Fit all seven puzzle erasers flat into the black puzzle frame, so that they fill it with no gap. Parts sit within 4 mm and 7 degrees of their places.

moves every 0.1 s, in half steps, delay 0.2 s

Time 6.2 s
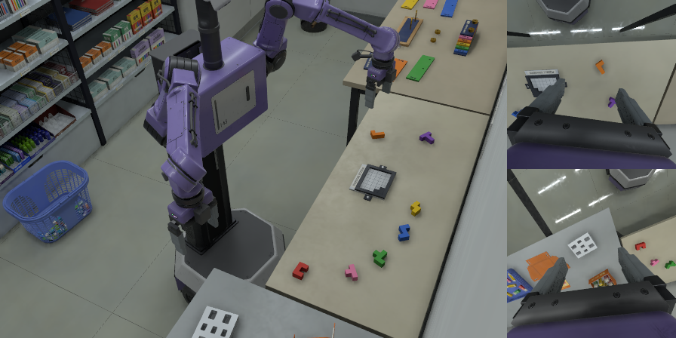C543 R453738444500600500566500575094e444680527 L589762605500600500566500575094e511677619

hold
B501500496
B503500485
B506500469
R496502496 L500500496 B509500455
B512499443
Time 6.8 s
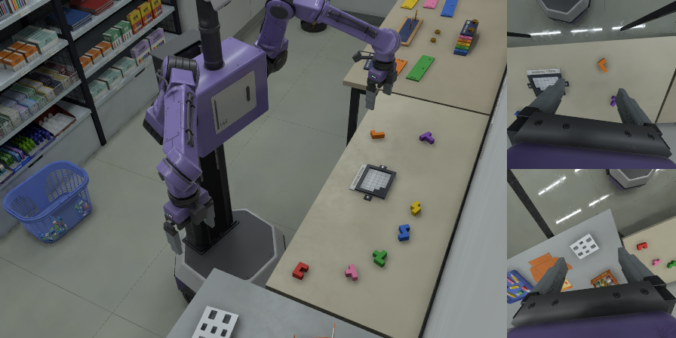C543 R447738444500600500569500572094e441680527 L589762598500600500569500573094e512677615

L498500494 B514499434
R498500500 B514499429
B515499428
B515499429
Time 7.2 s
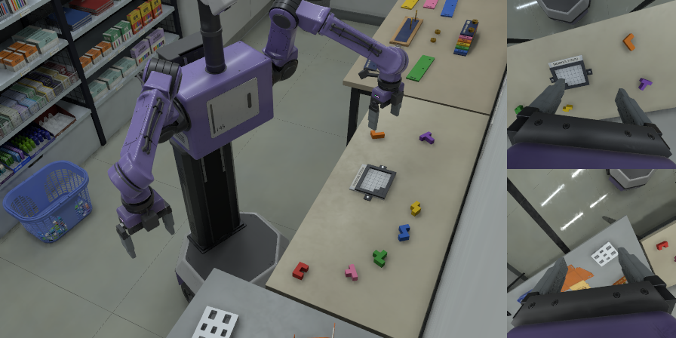C543 R418738442500600500581500558094e428680525 L587762567500600500581500558094e515677598

B514499434
B512499441
B510499452
B507500465
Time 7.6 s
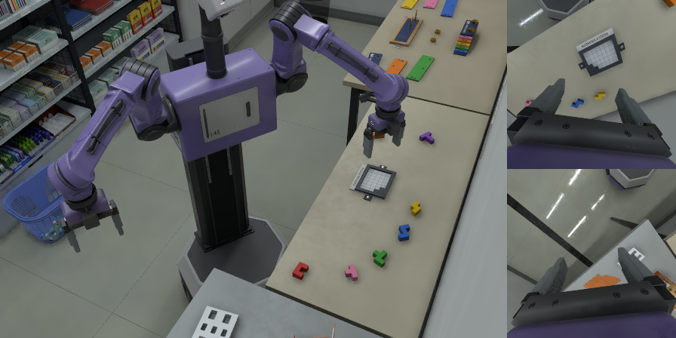C543 R388738447500600500591500541094e415680526 L579762535500600500591500541094e514677581

R502498502 L502500504 B504500480
hold
R506498500 L504500506
hold
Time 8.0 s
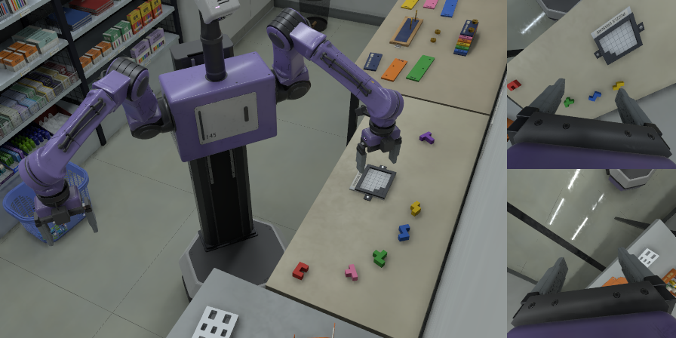C543 R378738450500600500594500534094e410680527 L574762525500600500594500534094e513677574

R502500500
hold
hold
hold
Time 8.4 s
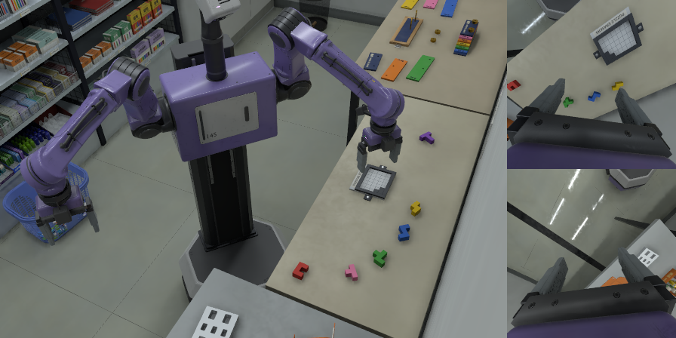C543 R379738450500600500594500534094e410680527 L575762525500600500594500534094e514677575

hold
L495502486500502500500
L486506467500504500492e509504491
L476514439500506500500e515510479
L469522418500506500485e526514474
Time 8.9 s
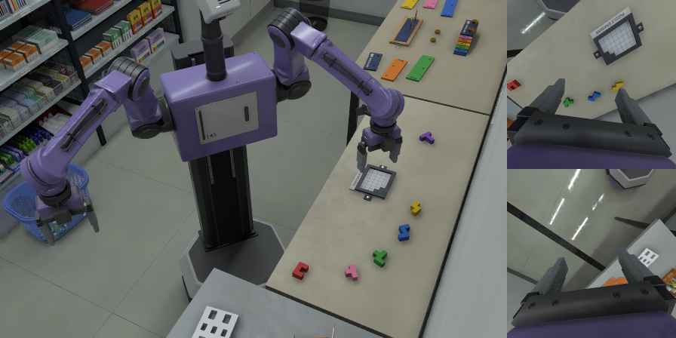C543 R379738450500600500594500534094e410680527 L574762524500600500594500534092e514678574

L462530398500508500500e530522460
L457538388500510500485e537530454
L455546387498512500500e530540442
L455550387498512500488e524552436
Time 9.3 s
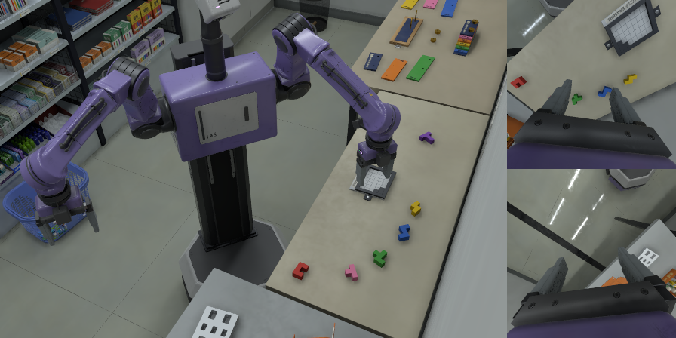C543 R379738450500600500594500534094e410680527 L568767509500600501596500530058e519681567

L455556387498510500500e528558434
L455562389498510500500e528568432
L457570394498510500500
L462576400498512500500
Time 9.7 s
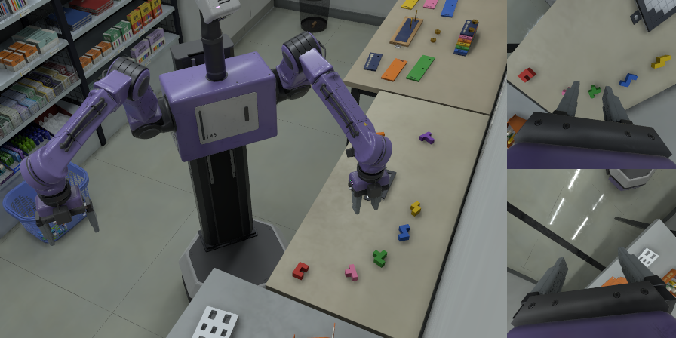C543 R379738450500600500594500534094e410680527 L560776488500600501597500523044e524692555

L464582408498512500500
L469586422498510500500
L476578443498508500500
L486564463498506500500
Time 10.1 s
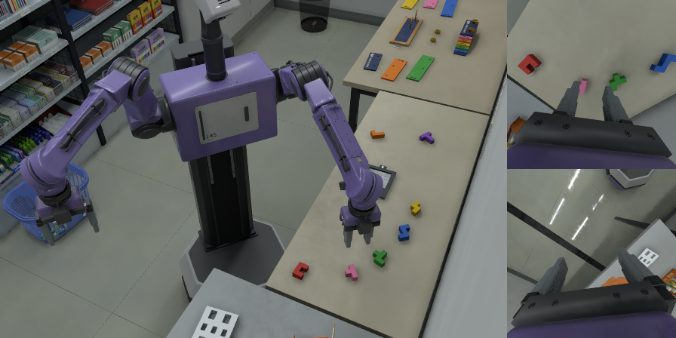C543 R379738450500600500594500534094e410680527 L554788472500600501599500517044e527704546

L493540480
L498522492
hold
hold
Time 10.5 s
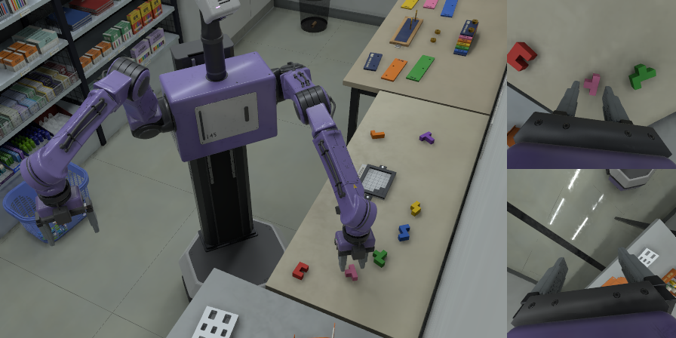C543 R379738450500600500594500534094e410680527 L550801464500600500599500513044e528718540

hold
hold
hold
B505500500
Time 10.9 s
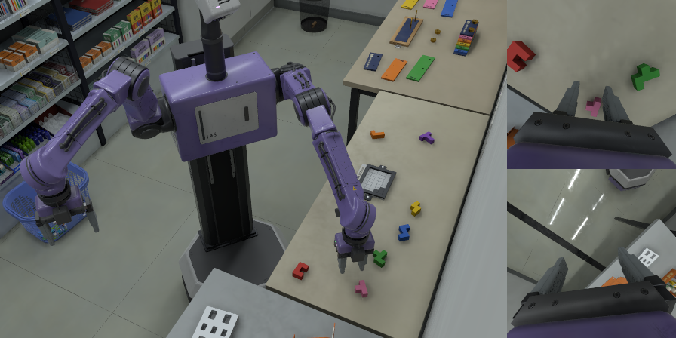C543 R379738450500600500594500534094e410680527 L550801464500600500599500513044e528718540

B517500500
B528500500
B530500500
B520500500
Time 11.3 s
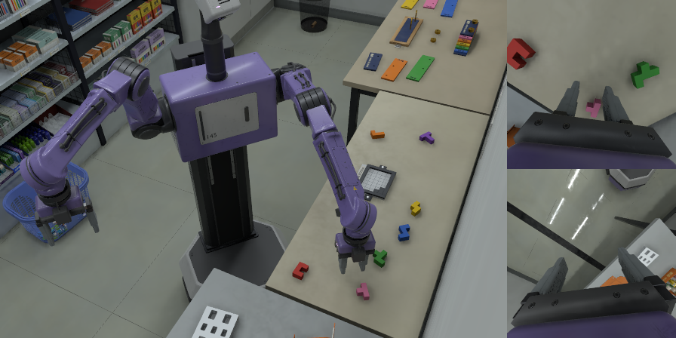C543 R380737447500600500594500534094e413680521 L552800461500600499599500513044e530718534

hold
hold
hold
hold
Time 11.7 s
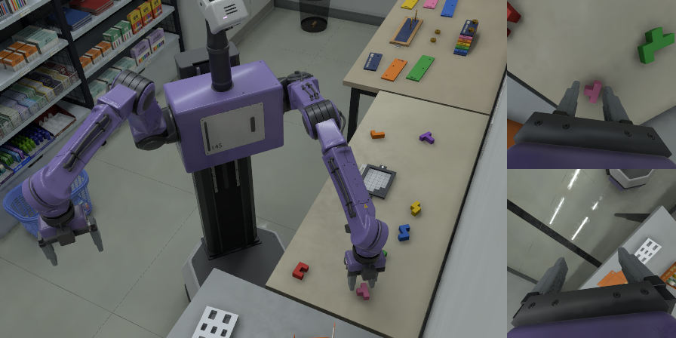C543 R384739436499600501594500534094e415680517 L555803451499600501599500513044e532717529

hold
hold
hold
hold
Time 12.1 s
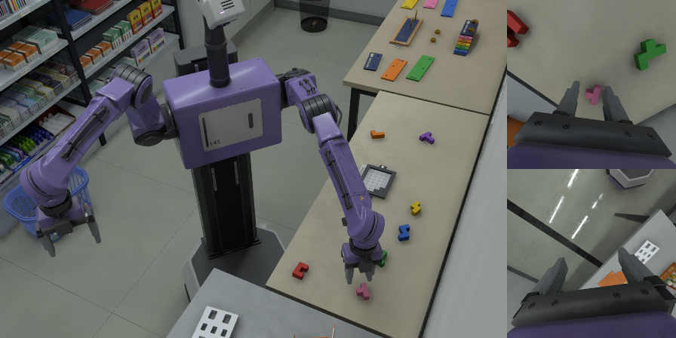C543 R383738439500600500594500534094e414680517 L554801453500600500599500513044e532718529

hold
hold
hold
L502502496
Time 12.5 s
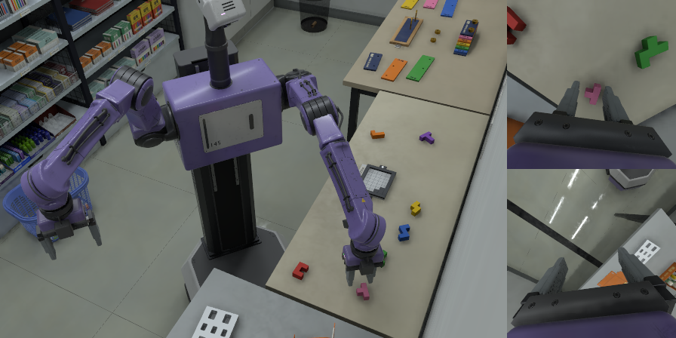C543 R382738440500600500594500534094e414680517 L554801454500600500599500513044e532718529

L503496492500504500500
L505492484500506500500
L508494475500508500500
L510502473500510500500
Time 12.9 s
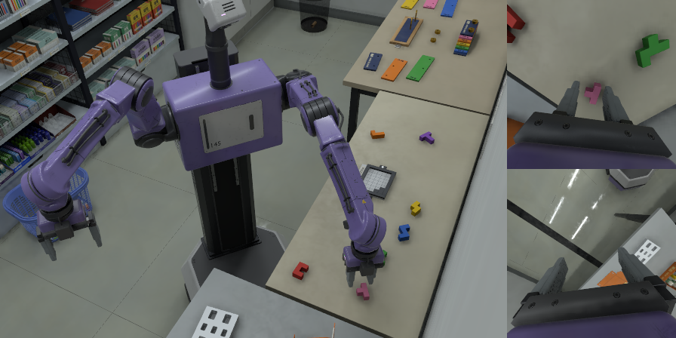C543 R383738439500600500594500534094e414680517 L555801452500600500599500512044e533720529

L509506479
L503508490
L500504498
hold
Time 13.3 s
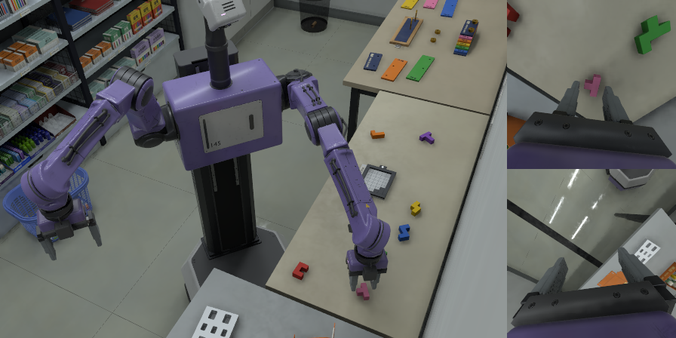C543 R383738439500600500594500534094e414680517 L556801448500600500600500507044e536727527

hold
hold
L500514502
L500526502500500500492
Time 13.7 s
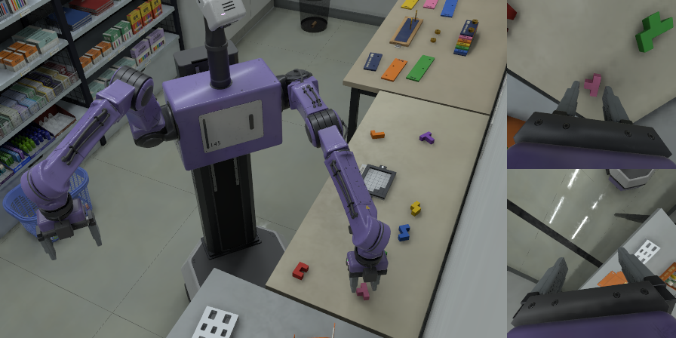C543 R383738439500600500594500534094e414680517 L556801448500600500600500507044e535727527

L498530502
L500520500
L500510500
hold
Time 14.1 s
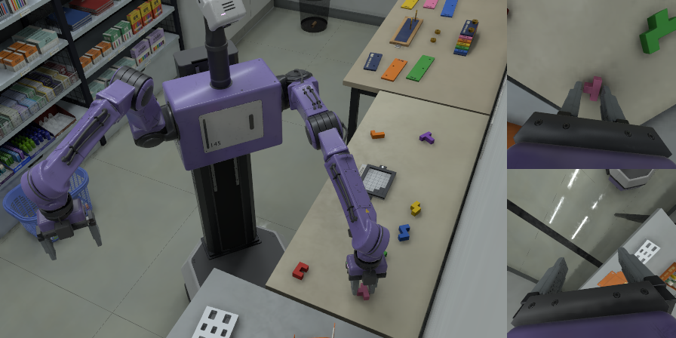C543 R383738439500600500594500534094e414680517 L556806448500600500600500507036e535729527

hold
L500500500500500500486
hold
hold
hold
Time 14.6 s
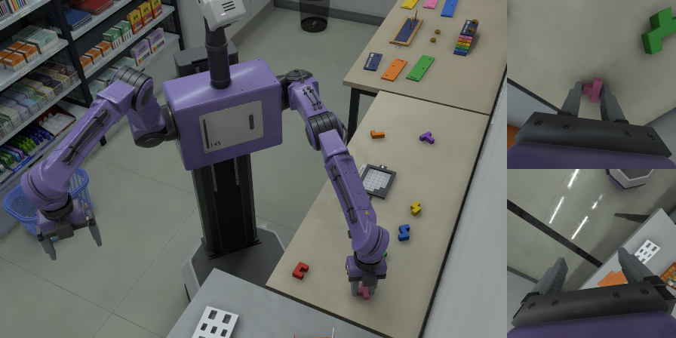C543 R383738439500600500594500534094e414680517 L556806448500600500600500507028e536730527

L500500502500500500494
hold
hold
L500500500
hold
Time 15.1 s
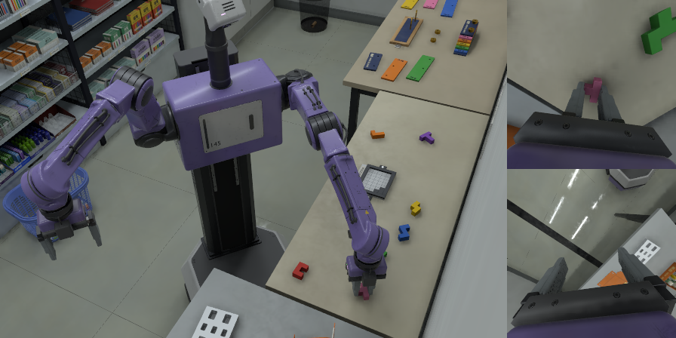C543 R383738439500600500594500534094e414680517 L556806448500600500600500507027e535729527

hold
L500484500
L500470504500504500500
L506458526500518500500
L512460557500538500500
L518462591500558500500
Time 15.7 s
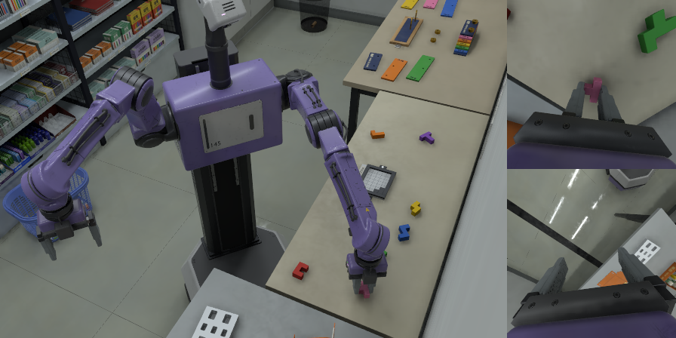C543 R383738439500600500594500534094e414680517 L556803449500600500600500505027e535728527

L521468619500572500500
L524478635502580500500
L527484641502584500500
L527492641502586500500
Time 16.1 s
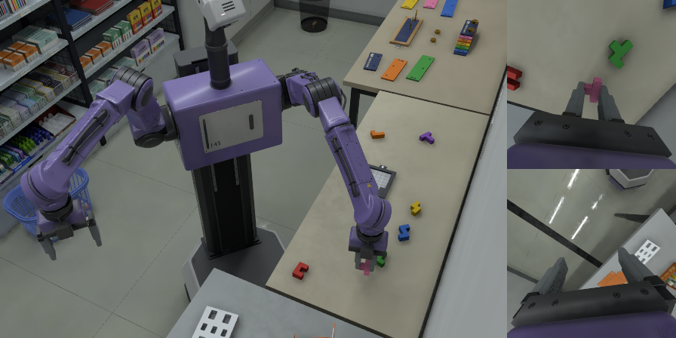C543 R383738439500600500594500534094e414680517 L560796468500600499593499463027e535701538

L527496639502586500500
L527500639502584500500e540438588
L527502639502584500500
L527504639502584500500
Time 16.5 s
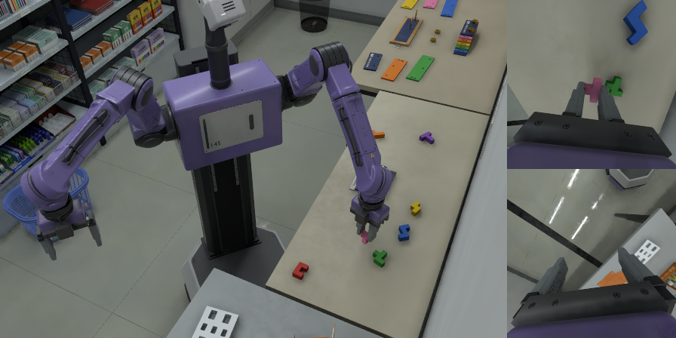C543 R383738439500600500594500534094e414680517 L565795494500600499561499420027e541686554

L527508639502584500500
L529510638502584500500
L529514638502584500500
L526518635502582500500
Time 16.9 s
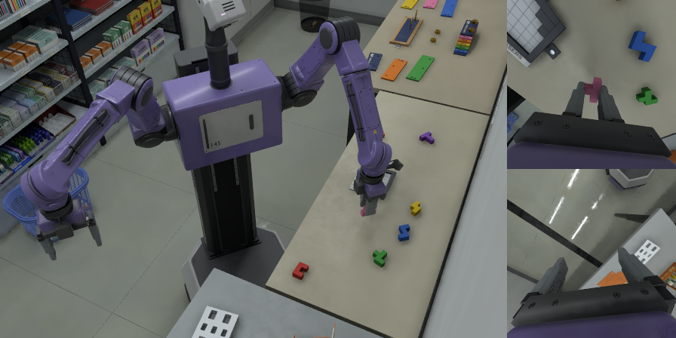C543 R383738439500600500594500534094e414680517 L569796516500600499519499402027e548681568

L524522625502576500500e527496586
L520522601502564498500e501492548
L517520575502548498500e483488513
L511516543502528498500e484492493
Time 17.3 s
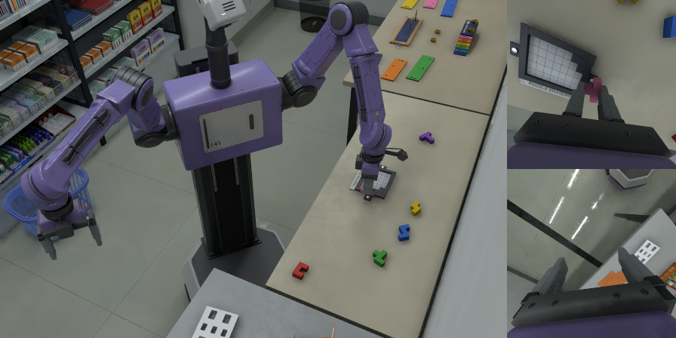C543 R383738439500600500594500534094e414680517 L574800541499600499464499407027e556678589

L505512520
hold
hold
hold
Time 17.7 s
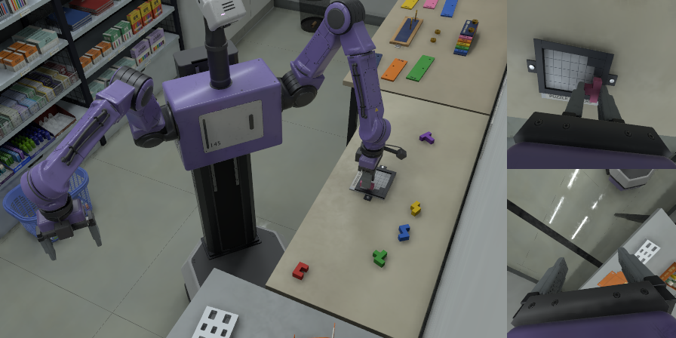C543 R382738439500600500594500534094e414680517 L575802547500600500453500412027e554677588

hold
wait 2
L500502500
L500504500
L500508500
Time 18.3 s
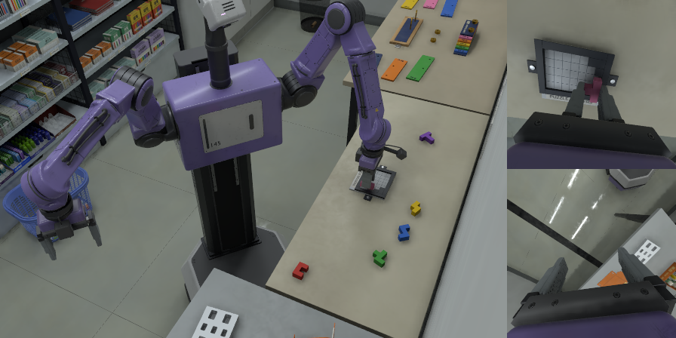C543 R383738439500600500594500534094e414680517 L575802547500600500453500412027e554677588

L500512498
L500514498
L498512498
hold
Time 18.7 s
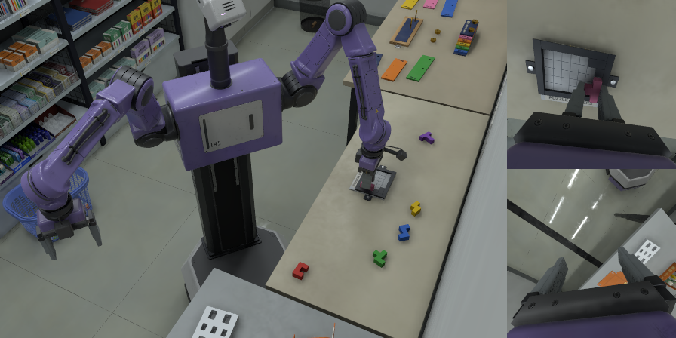C543 R383738439500600500594500534094e414680517 L575804547500600500453500412027e555678586

hold
hold
L500502500500500500510
L500502500500500500506
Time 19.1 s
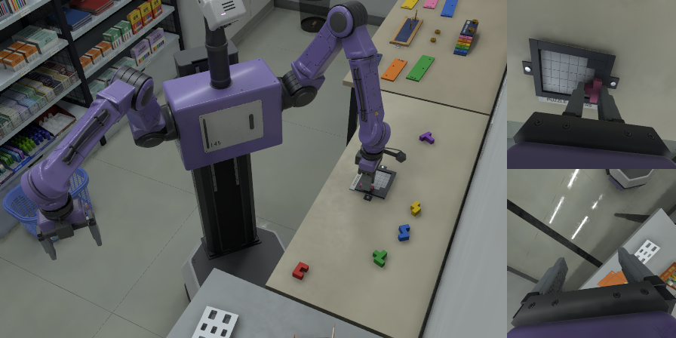C543 R383738439500600500594500534094e414680517 L575805546500600500453500412027e555678586

hold
hold
L500490502
L500476500e485490519
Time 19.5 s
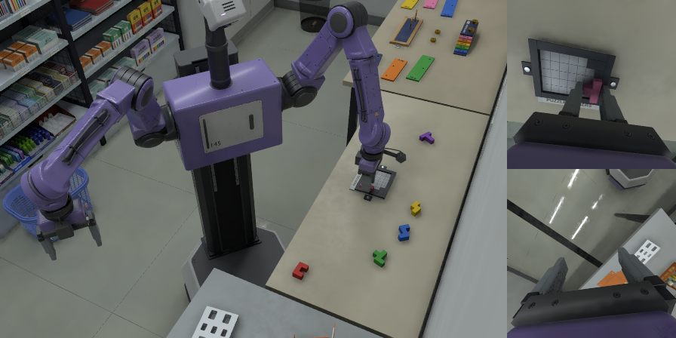C543 R383738439500600500594500534094e414680517 L575805546500600500453500412033e556678585

L509466509500496500500e467482512
L526466524500488500500e452478497
L547470545500478500505e451482489
L568476560500468500500e467490492
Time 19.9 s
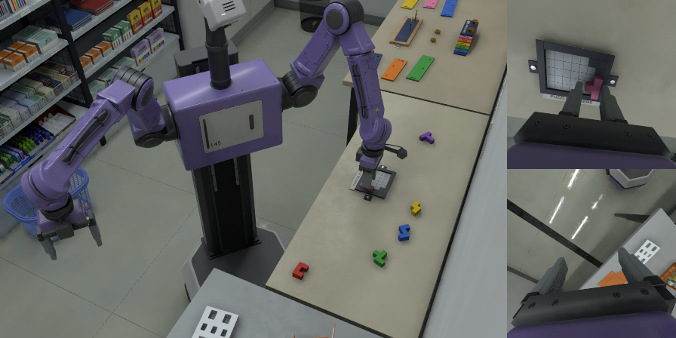C543 R383738439500600500594500534094e414680517 L577800548500600500456500410033e551675587

L581482571500462500506e490496501
L587486579500460500500e510502507
L589492581500460500507e523506513
L589494581500460500500
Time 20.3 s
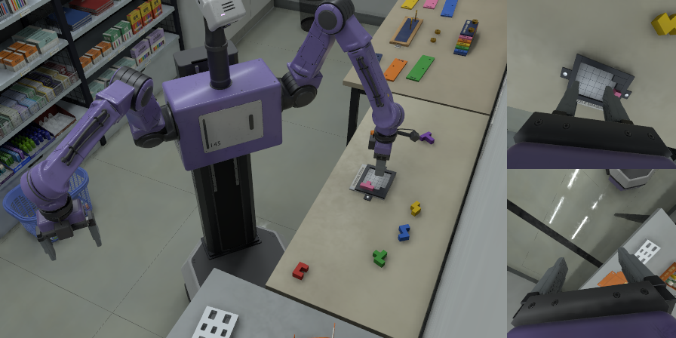C543 R383738439500600500594500534094e414680517 L590796560500600499476499403045e547674587

L587498581502460500507
L587500581502460500500
L587502581502460500500
L587504581502458500500
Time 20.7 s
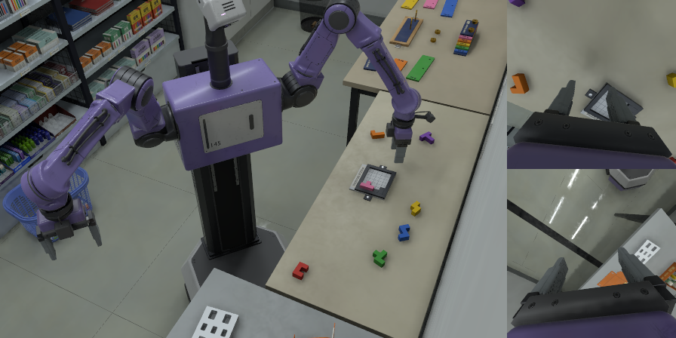C543 R383738439500600500594500534094e414680517 L604795573500600499498499400059e552676590

L587506581502460500500e551528507
L587510581502460498500e552534493
L587512577502460498500e554538493
L583516573502462498500e554544503
